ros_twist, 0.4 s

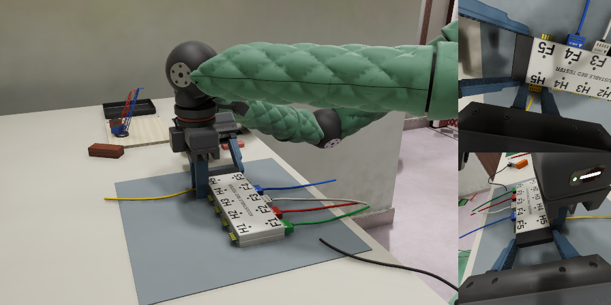R 887 -283 18, 16 80 -58, 98 -20 0, 70. L 943 -250 15, 0 0 -100, 21 98 0, 23. Camera 1218 360 362, -44 -81 -39, -87 49 -2

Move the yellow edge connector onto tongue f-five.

right_twist: {linear: {x: 0.000, y: 0.000, z: 0.000}, angular: {x: 0.00, y: 0.00, z: 0.00}}
right_gripper: {position: 0.060}
left_twist: {linear: {x: 0.021, y: -0.007, z: 0.001}, angular: {x: 0.00, y: 0.00, z: 0.00}}
left_gripper: {position: 0.000}
